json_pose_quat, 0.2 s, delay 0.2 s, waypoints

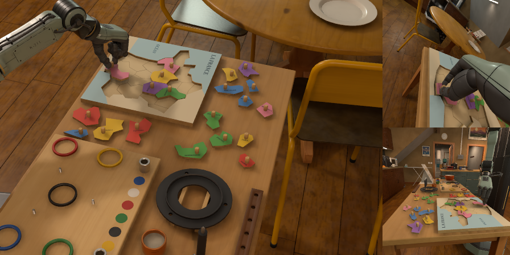R 393 347 50, 6 3 -100, 65 75 6, 0, tips 20 41 149, 22 67 151, 8 54 75, -14 51 68. Base. Camera 690 -954 1019, -2 73 -68, 100 7 4
{"arm": {"position": [0.393, 0.347, 0.050], "rotation": [0.023, 0.350, 0.936, 0.023], "gripper": 0.000, "thumb": [0.020, 0.041, 0.149], "index": [0.022, 0.067, 0.151], "middle": [0.008, 0.054, 0.075], "ring": [-0.014, 0.051, 0.068]}, "base": [0.000, 0.000, 0.000]}

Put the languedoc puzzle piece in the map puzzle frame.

{"arm": {"position": [0.393, 0.347, 0.042], "rotation": [0.024, 0.349, 0.937, 0.024], "thumb": [0.021, 0.051, 0.146], "index": [0.024, 0.057, 0.148], "middle": [0.008, 0.054, 0.076]}}
